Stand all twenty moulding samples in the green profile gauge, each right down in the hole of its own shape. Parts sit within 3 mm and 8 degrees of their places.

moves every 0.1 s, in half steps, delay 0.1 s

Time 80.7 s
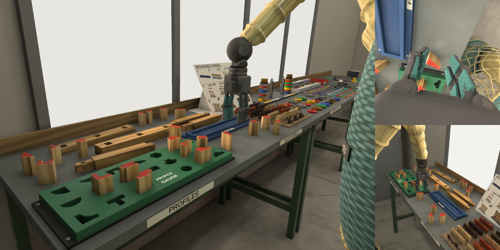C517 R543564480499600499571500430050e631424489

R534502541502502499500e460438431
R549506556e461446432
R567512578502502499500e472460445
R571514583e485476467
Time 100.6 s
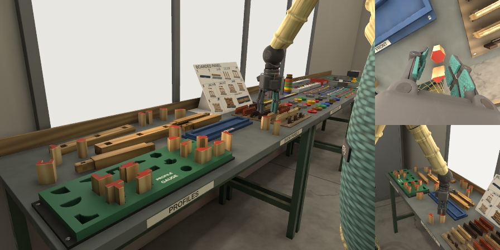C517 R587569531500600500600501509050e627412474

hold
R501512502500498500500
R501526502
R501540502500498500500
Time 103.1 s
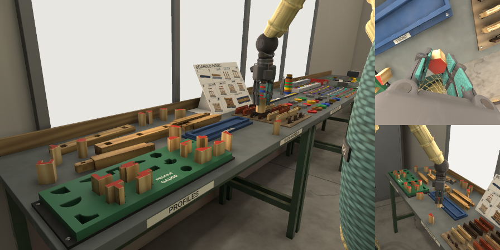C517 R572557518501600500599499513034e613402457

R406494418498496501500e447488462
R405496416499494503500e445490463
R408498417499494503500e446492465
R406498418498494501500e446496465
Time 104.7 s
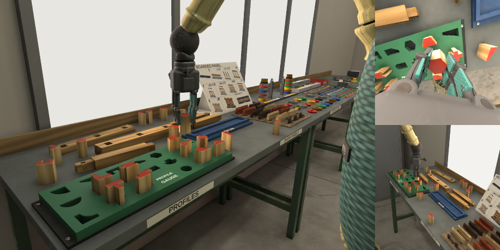C517 R491558445501600501596499528034e560407417

R424506435499498503500e458520465
R445504454
R466502473
R486500489
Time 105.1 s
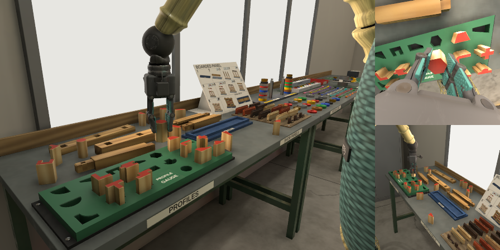C517 R477559432501600500595499530034e552410410

hold
hold
hold
R499500498
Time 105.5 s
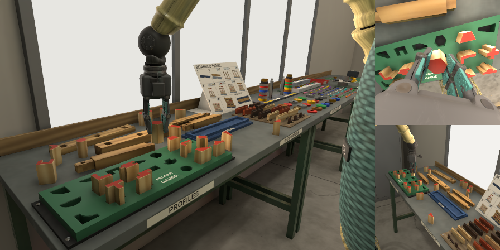C517 R476559432500600500595500530034e552410411

hold
hold
hold
R497504517
R492514533
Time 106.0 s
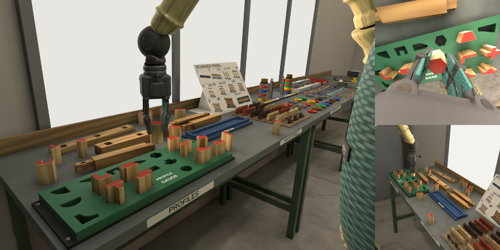C517 R476559432500600500595500530034e552411412

R490536537500498500500
R491554531
R495556516e463530516
R500548504e467526506
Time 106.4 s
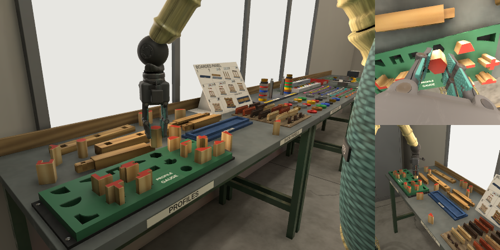C517 R474568439501600500595500531034e545417418

R502538499e474520502
R500530500
R500526500
R500524500
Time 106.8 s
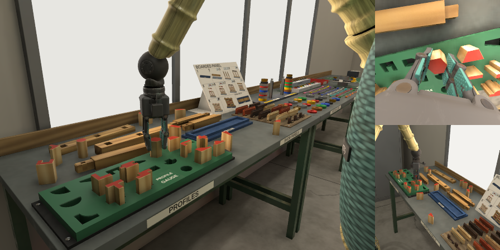C517 R474576439500600500595500531034e541420419

R499514498
hold
hold
R500502500500500500510
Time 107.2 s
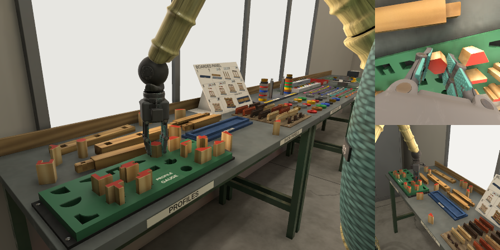C517 R474579439500600500595500531033e539421419

R500500500500500500509
R500498500
R502492499
R502478499
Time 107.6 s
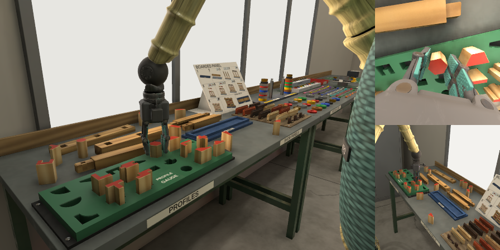C517 R474579439500600500595500531043e539421419

R501462502500498500500
R503446514500494500500
R509440531500488500500e542472517
R517454563500470500500e543480550
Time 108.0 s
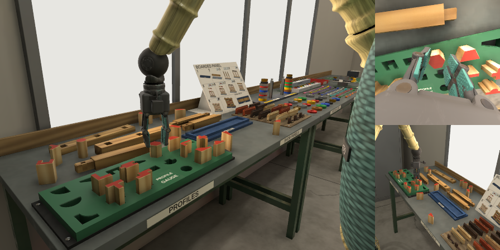C517 R474569442500600500594500534043e547415421

R524474591500454500495e543492588
R526492608499448498500e542504609
R528504612499448498500e539514612
R529512609500448500500e540522610
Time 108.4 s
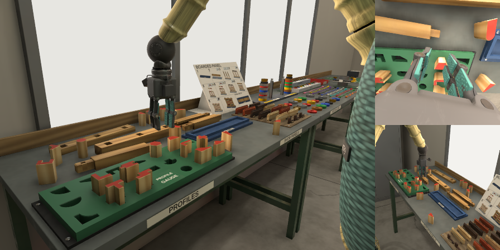C517 R479564462500600500577500564038e556416443

R526514604500448500500e540526605
R525518593502456499500e547534609
R520518579503466501500e550538607
R515512555500480500500e539530577
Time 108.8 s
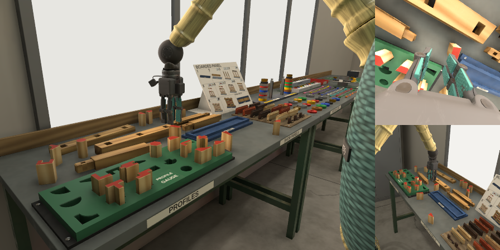C517 R484567482500600500552500585038e564421462

R507506532e522518543
R503502510e508508516
R500500500503500501500e501500502
hold
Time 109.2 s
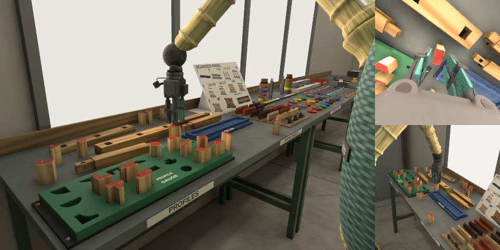C517 R486569491500600500544500590038e570426474

hold
hold
R500512500e502514517
R501526502499498498500e505526536
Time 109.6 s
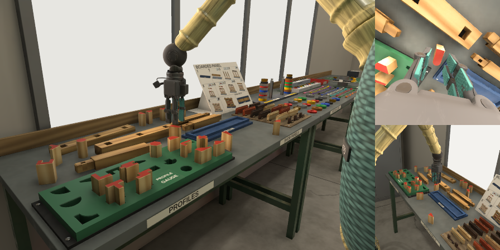C517 R486569491500600500544500590038e570427475

R502540504e501536542
R499544503500498500500e498536539
R499536498e495526525
R499522498
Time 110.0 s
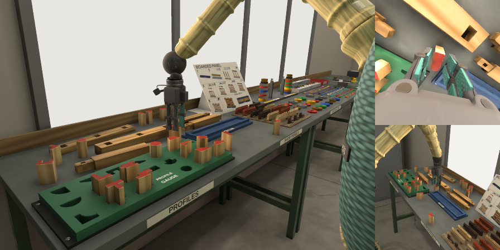C517 R487577491501600500543500590038e570433482

R502510499
hold
hold
hold
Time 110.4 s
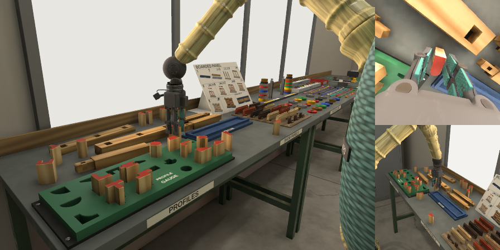C517 R487580492500600500543500590038e569435483

R499500498500500500477
hold
hold
hold
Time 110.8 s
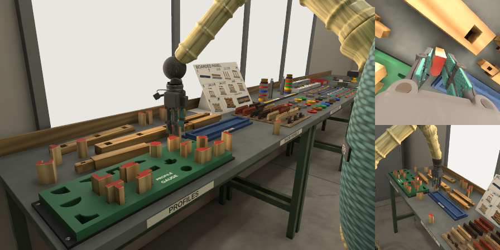C517 R487580491500600500543500590021e569435483

R500496500
R500478500
R501456497
R501428493500500500490
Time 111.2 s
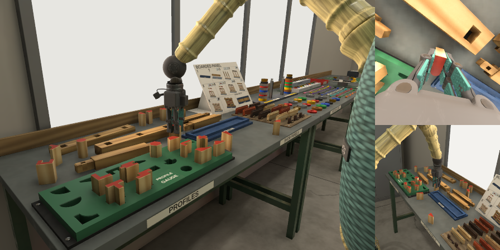C517 R486577492500600500543500590021e571432483

R495410482500504500500
R488416450500522500500
R481438415500542500500
R475462398502558499500
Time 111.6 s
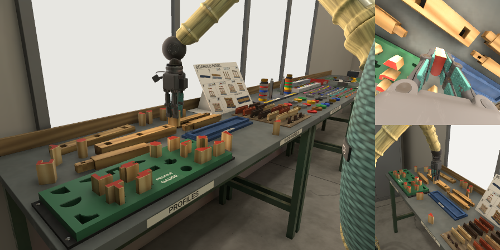C517 R485560484500600500553500585021e575422472

R476480396499570498500e448452385
R478492399498576501500e446462381
R478496399498578501500
R477500397500578500500
